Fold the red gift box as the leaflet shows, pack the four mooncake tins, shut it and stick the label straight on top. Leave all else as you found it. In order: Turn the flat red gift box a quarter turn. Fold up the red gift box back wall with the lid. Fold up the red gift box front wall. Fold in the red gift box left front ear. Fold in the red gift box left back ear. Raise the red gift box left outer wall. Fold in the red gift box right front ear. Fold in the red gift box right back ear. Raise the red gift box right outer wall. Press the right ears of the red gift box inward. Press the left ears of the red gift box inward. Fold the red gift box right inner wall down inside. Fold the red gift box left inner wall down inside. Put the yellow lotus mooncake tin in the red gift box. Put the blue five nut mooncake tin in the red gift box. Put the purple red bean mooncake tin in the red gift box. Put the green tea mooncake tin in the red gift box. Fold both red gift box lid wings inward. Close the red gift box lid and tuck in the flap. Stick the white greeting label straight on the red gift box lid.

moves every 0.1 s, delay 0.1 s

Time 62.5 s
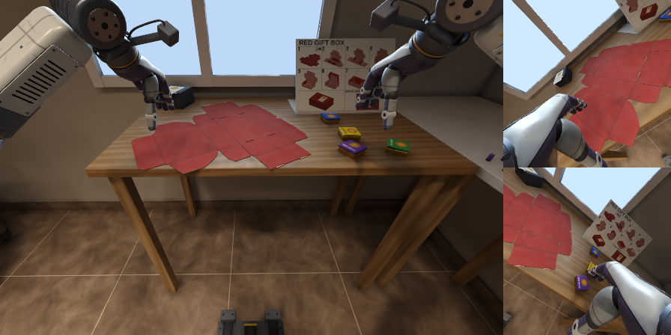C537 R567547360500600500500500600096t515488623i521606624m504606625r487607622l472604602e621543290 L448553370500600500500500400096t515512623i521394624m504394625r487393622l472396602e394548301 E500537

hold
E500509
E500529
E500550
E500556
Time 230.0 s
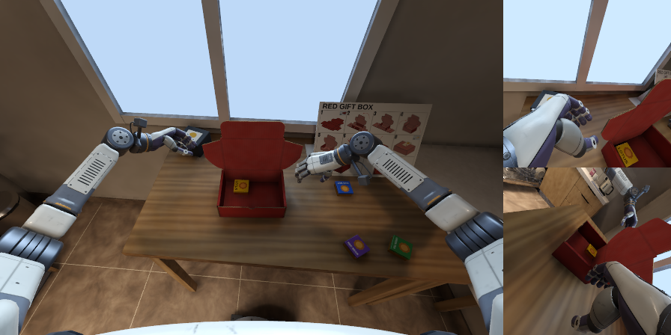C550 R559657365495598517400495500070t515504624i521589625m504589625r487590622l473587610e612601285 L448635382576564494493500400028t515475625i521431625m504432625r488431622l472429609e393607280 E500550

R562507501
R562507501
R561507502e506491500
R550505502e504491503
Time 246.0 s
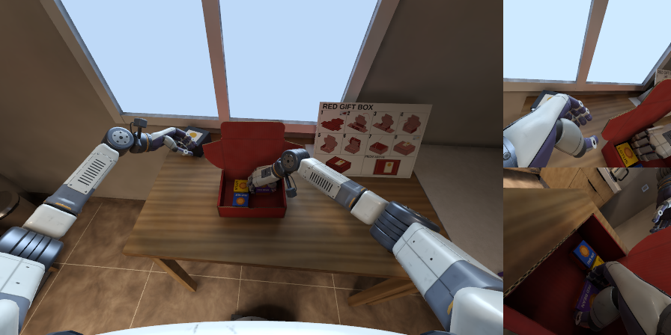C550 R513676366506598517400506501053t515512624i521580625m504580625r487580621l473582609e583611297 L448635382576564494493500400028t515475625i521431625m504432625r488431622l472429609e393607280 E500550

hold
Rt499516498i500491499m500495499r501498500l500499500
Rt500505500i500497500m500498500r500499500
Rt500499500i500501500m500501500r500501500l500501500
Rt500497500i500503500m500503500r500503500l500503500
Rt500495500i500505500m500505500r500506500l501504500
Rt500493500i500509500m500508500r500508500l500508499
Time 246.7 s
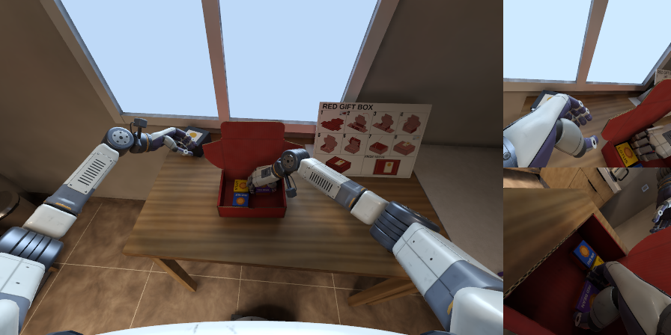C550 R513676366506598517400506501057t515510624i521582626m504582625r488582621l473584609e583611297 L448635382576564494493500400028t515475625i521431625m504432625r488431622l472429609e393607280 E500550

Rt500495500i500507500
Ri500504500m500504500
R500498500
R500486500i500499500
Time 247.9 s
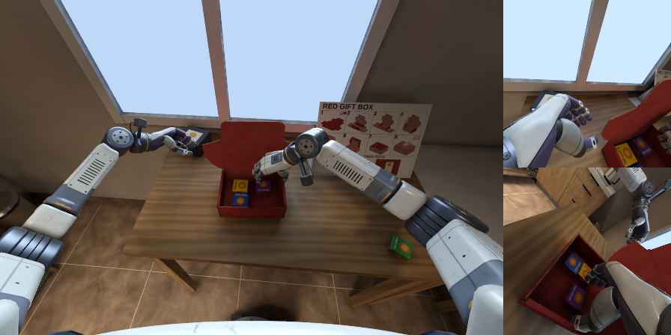C550 R522650358507598517400506506069t515505624i521589626m504589626r487589621l473591608e598603296 L448635382576564494493500400028t515475625i521431625m504432625r488431622l472429609e394607280 E500550

R554506472500509500500
R554506472500509500500
R554506472499509500500
R554506472499508500500
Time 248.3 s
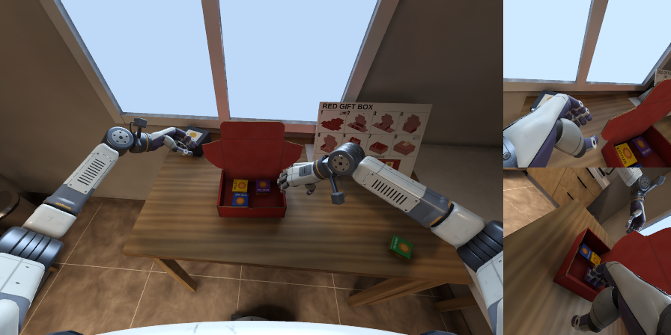C550 R542652348508598517402505517069t515505624i521589626m504589626r487589621l473591608e616601281 L448635382576564494493500400028t515475625i521431625m504432625r488431622l472429609e393607280 E500550

R554506473500508500500
R554506473500508500500
R553505473500509500500
R553505472499509500500
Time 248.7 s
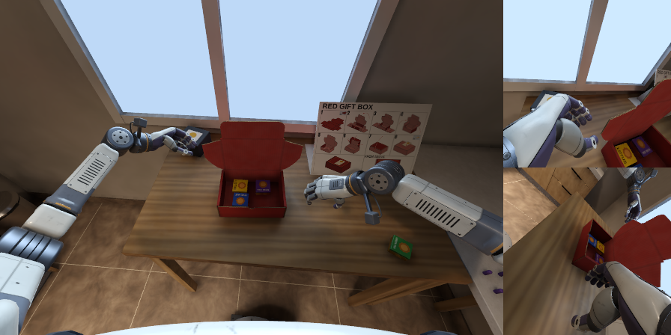C550 R563654337510598515404505528069t515505624i521589626m504589626r487589621l473591608e630593264 L448635382576564494493500400028t515475625i521431625m504432625r488431622l472429609e393607280 E500550

R553505473500509500500
R554506473500508499500
R554506473500508499500
R553506473499508500500
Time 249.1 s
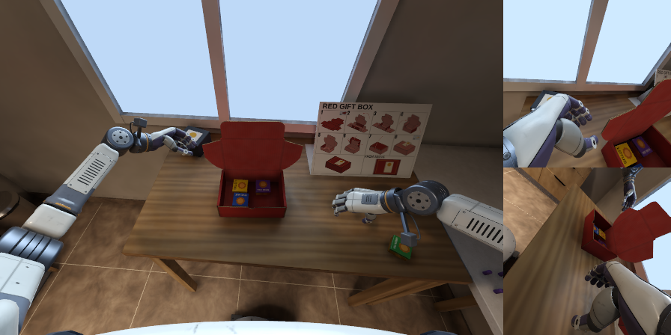C550 R584656327512598514408505539069t515505624i521589626m504589626r487589621l473591608e640579250 L448635382576564494493500400028t515475625i521431625m504432625r488431622l472429609e393607280 E500550

R554505472499509500500
R554505473500509500500
R554505473500509500500
R554506473500509500500
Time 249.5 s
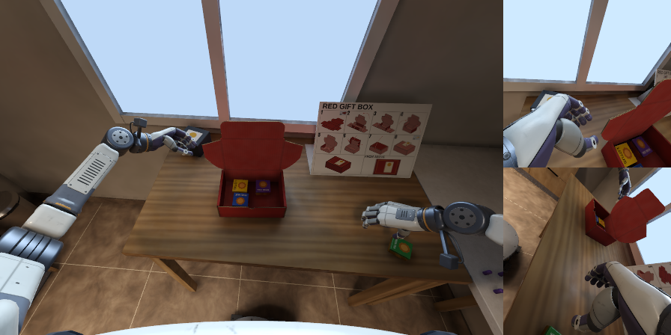C550 R607659315513598512414505550069t515505624i521589626m504589626r487589621l473591608e644557240 L448635382576564494493500400028t515475625i521431625m504432625r488431622l472429609e393607280 E500550

R551505474500508500500
R535503483500505500500
R515501493500502500500
hold
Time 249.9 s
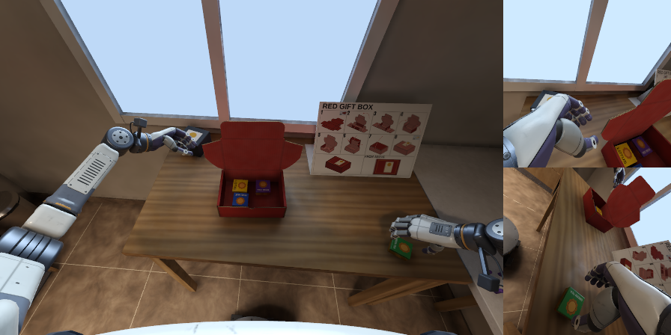C550 R621660308514598512418505557069t515505624i521589626m504589626r487589621l473591608e643550238 L448635382576564494493500400028t515475625i521431625m504432625r488431622l472429609e393607280 E500550

hold
hold
hold
R502516499t500497500i500503500m500503500r500503500l500503499
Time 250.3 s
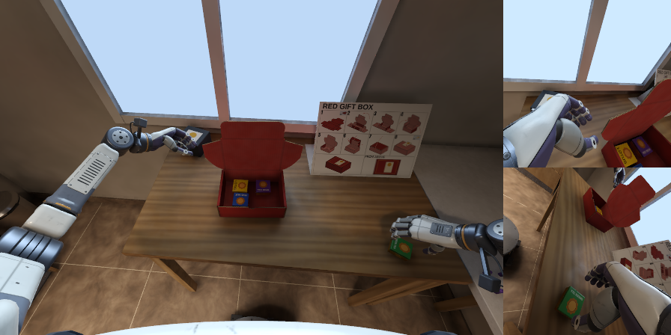C550 R621660308514598511418505557069t515505624i521589626m504589626r487589621l473591608e644550238 L448635382576564494493500400028t515475625i521431625m504432625r488431622l472429609e393607280 E500550

R504530498
R503535498
R502528500
R501523500
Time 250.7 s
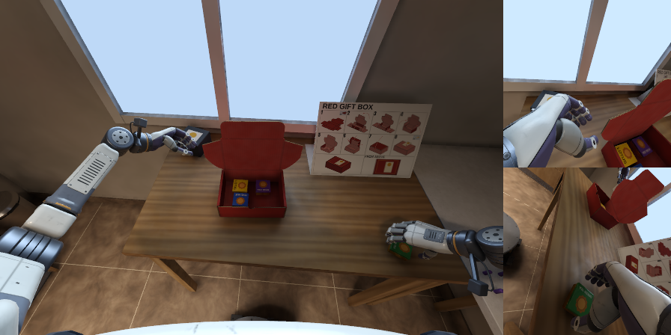C550 R622671307514598511418505557074t515502625i521591626m504592626r487592621l473594607e643559240 L448635382576564494493500400028t515475625i521431625m504432625r488431622l472429609e393607280 E500550

R500520500
R500513500
hold
hold
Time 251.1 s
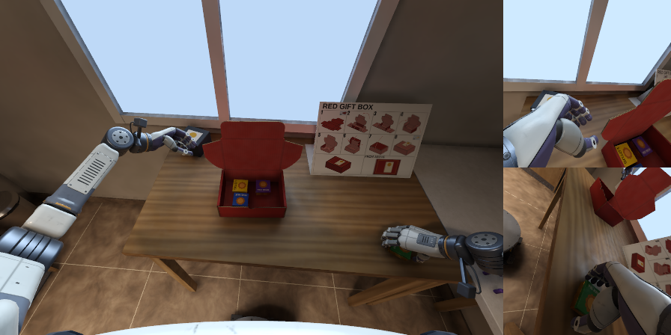C550 R622676307514598511418505557074t515502625i521591626m504592625r487592621l473594607e643564241 L448635382576564494493500400028t515475625i521431625m504432625r488431622l472429609e393607280 E500550

hold
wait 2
Rt500504500i500496500m500495500r500495500l500489502
R500500500
Rt500504500i500496500r500495500
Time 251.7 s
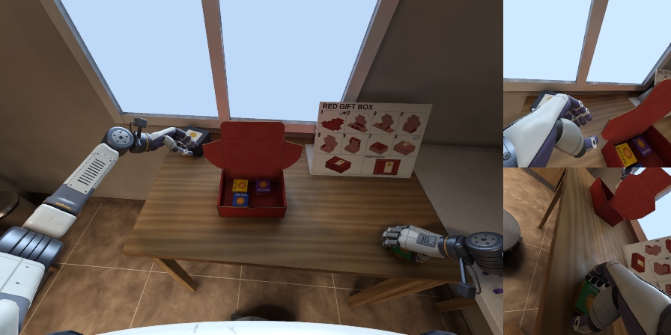C550 R622676307514598511418505557071t515504625i521590626m504589626r487590621l473588609e643564241 L448635382576564494493500400028t515475625i521431625m504432625r488431622l472429609e393607280 E500550

Rt500504500i500496500m500495500r500495500l500495500
Rt500504500i500496500m500495500r500495500l500495500
Rt500504500i500496500m500495500r500495500l500495500
Rt500504500i500496500m500495500r500495500l500495500
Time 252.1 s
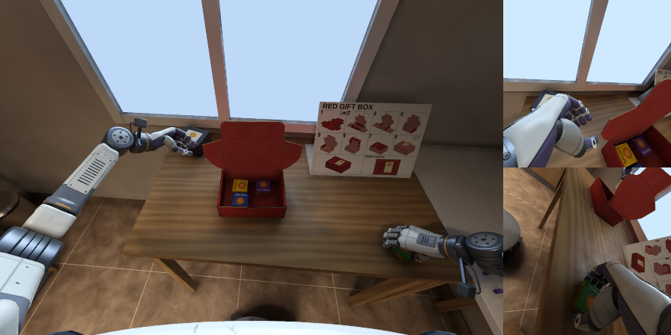C550 R622676307514598511418505557059t515509625i521584626m504583626r487583621l473579609e643563241 L448635382576564494493500400028t515475625i521431625m504432625r488431622l472429609e393607280 E500550

Rt500504500i500496500m500495500r500495500l500495500
Rt500504500i500495500m500495500r500495500l500495500
Rt500499500i500495500m500500499r500499500l500495500
Ri500499500r500501500l500495500
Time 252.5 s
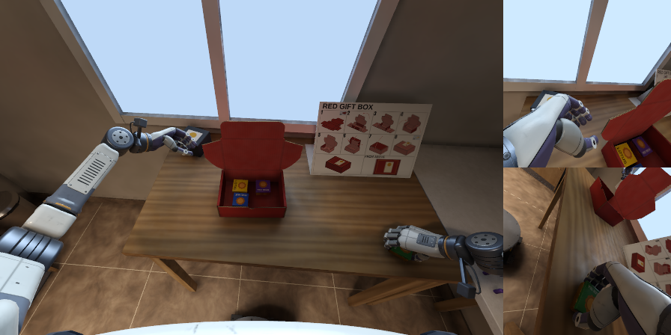C550 R622676307514598511418505557055t515509625i521580626m504579626r487579622l473573609e643563241 L448635382576564494493500400028t515475625i521431625m504432625r488431622l472429609e393607280 E500550

Rt500509499i500498499m500498499r500499500l500503500
Rt501518498i500494499m500495499r500498500l500505500
Rt501523497i500490499m500493499
Rr500497500
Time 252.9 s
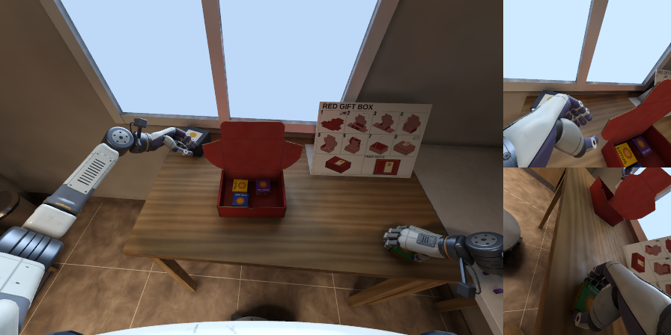C550 R622676307514598511418505557053t515512624i521580625m504580625r487580622l473575609e643563241 L448635382576564494493500400028t515475625i521431625m504432625r488431622l472429609e393607280 E500550

Rt501521497i500488499m501492499l500499500
hold
Rt500521497
R499490500r500497499
R497472501
R485462506500498500500
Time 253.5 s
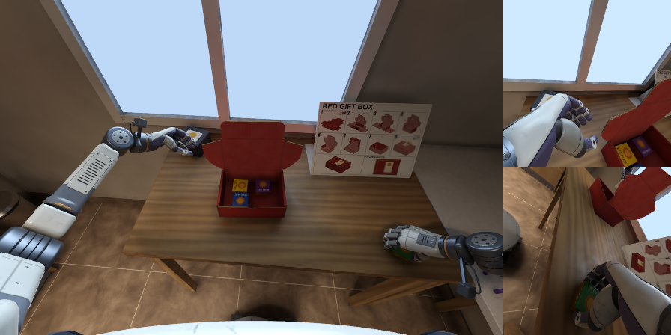C550 R622676307514598511418505557052t516512624i521579625m504579625r487579622l473575609e643563241 L448635382576564494493500400028t515475625i521431625m504432625r488431622l472429609e393607280 E500550

R467467512500495500500
R451479517500492500500
R445485520500491500500
R444488521500491500500
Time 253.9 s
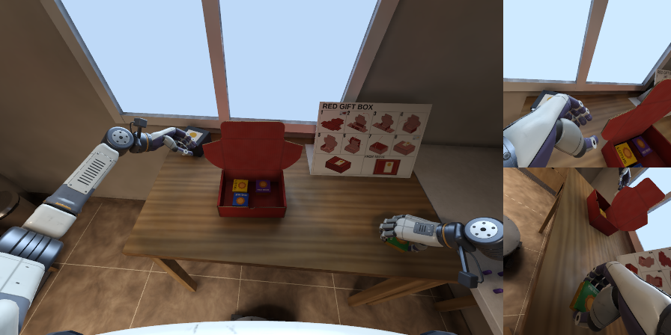C550 R612664311514598512415505552052t516512624i521579625m504579625r487579621l473575609e644557240 L448635382576564494493500400028t515475625i521431625m504432625r488431622l472429609e394607281 E500550

R443489521500491500500
R443489521500491500500
R443489521500491500500e492536522
R443489522500491500500
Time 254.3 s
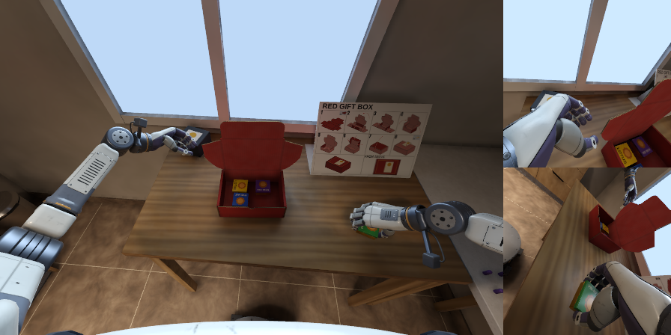C550 R589659319512598513409506541052t516512624i521579625m504579625r487579621l473575609e642569244 L448635382576564494493500400028t515475625i521431625m504432625r488431622l472429609e393607280 E500550

R443489521500491500500
R443489520500491501500
R444489520501491501500
R443489521500491500500
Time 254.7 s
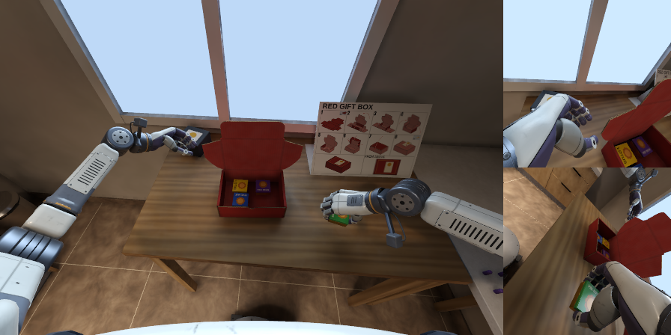C550 R568655327510598515405506530052t516512624i521579625m504579625r487579621l473575609e637584255 L448635382576564494493500400028t515475625i521431625m504432625r488431622l472429609e393607280 E500550

R442491521500491500500
R442492522500491500500
R442495521500491500500
R442496521501491500500
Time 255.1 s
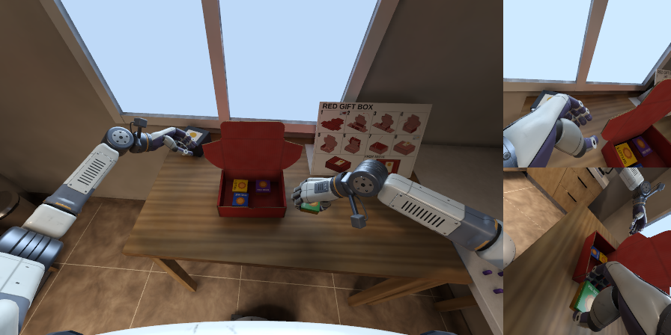C550 R546652335508598516402505518052t516512624i521579625m504579625r487579621l473575609e625597271 L448635382576564494493500400028t515475625i521431625m504432625r488431622l472429609e393607280 E500550

R443498520500491500500
R445502520500491500500t498521497r501497500
R448509520500492501500
R460522518501494501500
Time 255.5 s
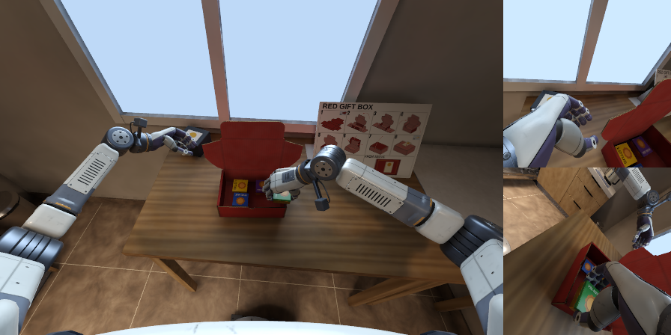C550 R524651343507598516400506506052t516512624i521579625m504579625r487579621l473575609e609604286 L448635382576564494493500400028t515475625i521431625m504432625r488431622l472429609e393607280 E500550

R478536514
R493544509501499500500e484512501
R500544505
R501538504t501521497m500492498
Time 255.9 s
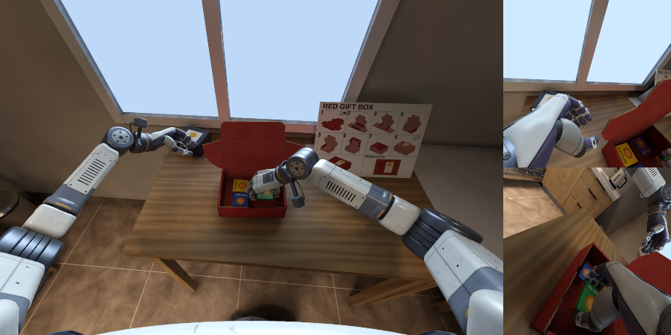C550 R513663349505598517400505501052t514512624i522579626m504579625r488580622l473575609e597609291 L448635382576564494493500400028t515475625i521431625m504432625r488431622l472429609e394607280 E500550

R501531502
R500521500500500500500
hold
hold
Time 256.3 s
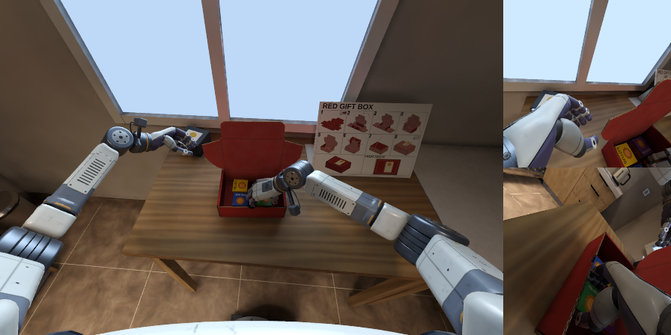C550 R513675350505598517400505501052t515512624i522579625m504579625r488579622l473575609e593613290 L448634382576564494493500400028t515475625i521431625m504432625r488431622l472429609e393607280 E500550

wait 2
Rt500516498i499492499m500494499r500498500
Rt500506500i500497500m500498500r500499500
Rt500499500i500501500m500501500r500501500l500501500
Rt500497500i500503500m500503500r500503500l500504500
Rt500495500i500505500m500505500r500506500l500506500
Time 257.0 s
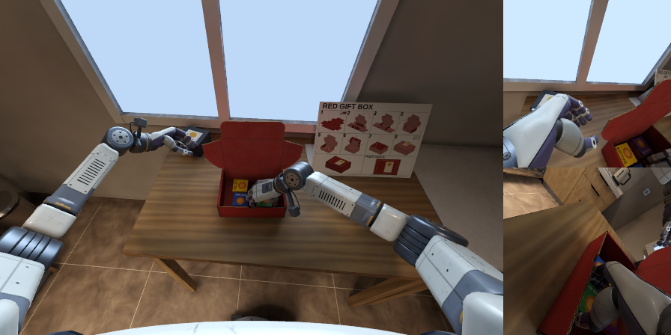C550 R513675350505598517400505501054t515510624i521580626m504580625r488579622l473575609e593613290 L448634382576564494493500400028t515475625i521431625m504432625r488431622l472429609e393607280 E500550

Rt500493500i500510500m500509500r500509500l500515499
Rt500495500i500507500m500507500
Rt500498500
R500498500t500501500
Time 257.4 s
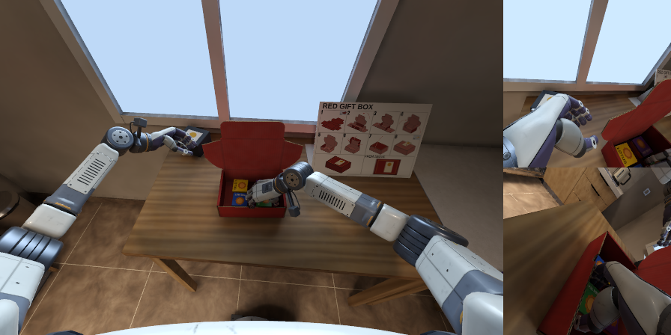C550 R513676350505598517400505501069t515504624i521588626m504587625r488588622l472589609e593613290 L448634382576564494493500400028t515475625i521431625m504432625r488431622l472429609e393607280 E500550

R500487500
R500474500
R501462499
R503456496
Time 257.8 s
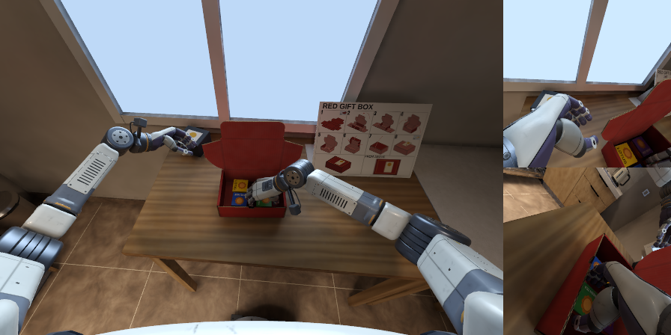C550 R513671350505598517400505501069t515505624i521589626m504589625r488589622l473591608e595612290 L448634382576564494493500400028t515475625i521431625m504432625r488431622l472429609e393607280 E500550

R506450493
R508450492
R505466494
R502485497
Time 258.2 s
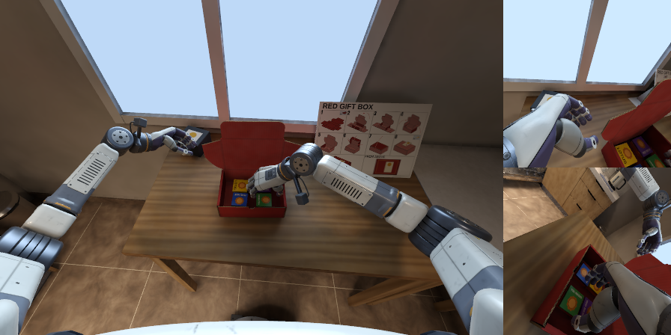C550 R515651347505598518400505501069t515505624i521589626m504589625r488589622l473591608e601605292 L448634382576564494493500400028t515475625i521431625m504432625r488431622l472429609e393607280 E500550

hold
hold
hold
hold
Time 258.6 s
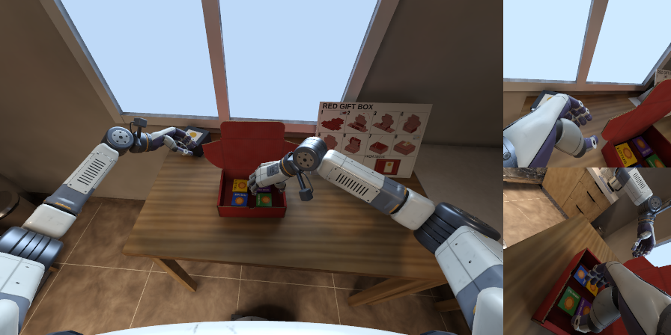C550 R515649347505598517400505501069t515505624i521589626m504589625r488589622l473591608e602604292 L448634382576564494493500400028t515475625i521431625m504432625r488431622l472429609e393607280 E500550

R506479505497505503500t500506500i500495500m500494500r500494500l500493501
R512458510493511507500t500512500i500489500m500488500r500488500l500485501
R516443515491515509500t500512500i500489500m500488500r500488500
R516444514491515509500t500511500i500489500m500488500r500488500l500489500 L500500499
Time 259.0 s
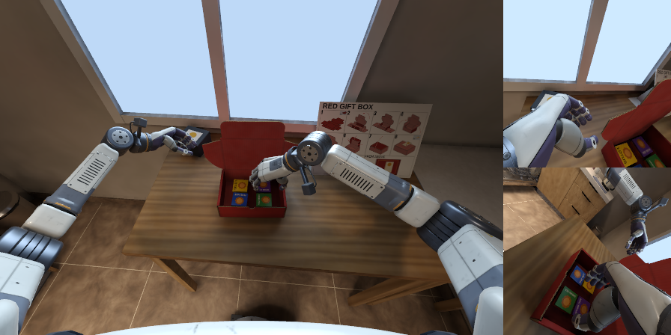C550 R517642349503599514400502507059t515510624i521584626m504584625r488584622l473584609e604602293 L448634382576564494493500400028t515475625i521431625m504432625r488431622l472429609e393607280 E500550

R517445514491515509500t500510500i500489500m500490500r500493500l500496500e513479504
R517448514491516509500t500508500i500494500m500495500r500495500l500495500
R517460514491516509500t500503500i500495500m500496500r500496500l500497500
R517472515491516510500t500499500m500499500
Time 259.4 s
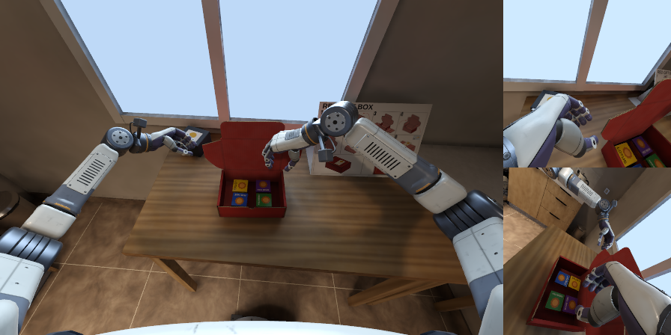C550 R524619354491600501405491530032t515523624i521571626m504570625r488572622l472573609e609594294 L448635382576564494493500400028t515475625i521431625m504432625r488431622l472429609e393607280 E500550

R518484515490516510500t500504499i500495499m500497499
R518490515490516510500t500500499i500499500m500499500
R518495514490516509500t500505499i500497499m500499500 L500500499
R518497514491516509500t500499500i500501500m500501500
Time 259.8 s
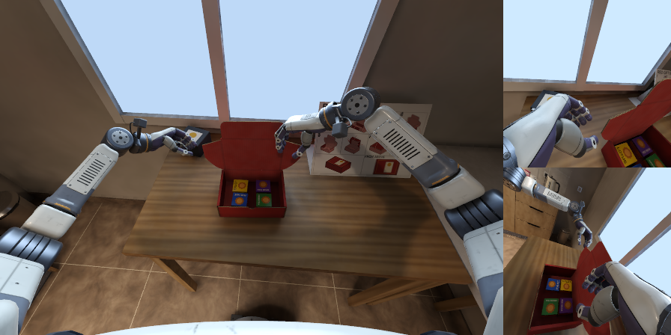C550 R529613359478597492414485548028t515525624i521567625m504568625r488570622l472571609e611593292 L448635382576564494493500400028t515475625i521431625m504432625r488431622l472429609e393607280 E500550

R518499514491516509500t500503500i500499500m500499500 L500500499
R518501514491516510500t500499501i500502500m500501500
R519502514491516510500i500501500
R519502514491516510500m500501500
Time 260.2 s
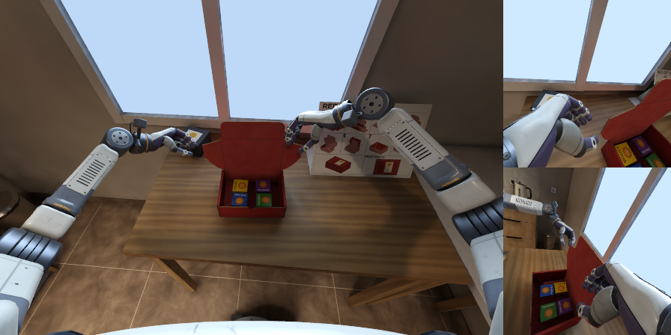C550 R536612364465593487428482567026t515526624i521567625m504568625r488570622l472571609e614594289 L448635382576564494493500400028t515475625i521431625m504432625r488431622l472429609e393607280 E500550

R518504514491516509500
R517506513491516509500 L500500499
R517509513491517509500
R518512513491517509500
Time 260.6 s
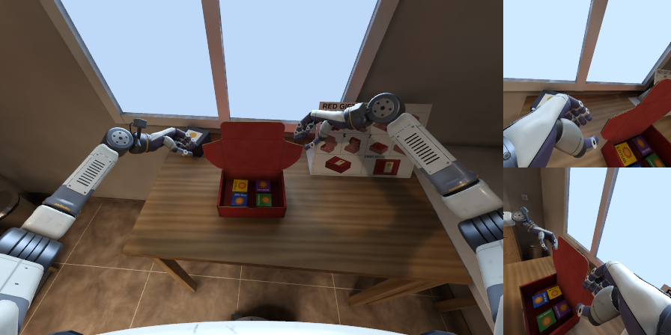C550 R543613370448584485449484585029t515525625i521568625m504569625r488570622l472571609e616596285 L448635382576564494493500400028t515475625i521431625m504432625r488431622l472429609e393607280 E500550

R518518513490516510500
R518524513490516510500
R517531513491516510500
R517535513491516509500 L500500499
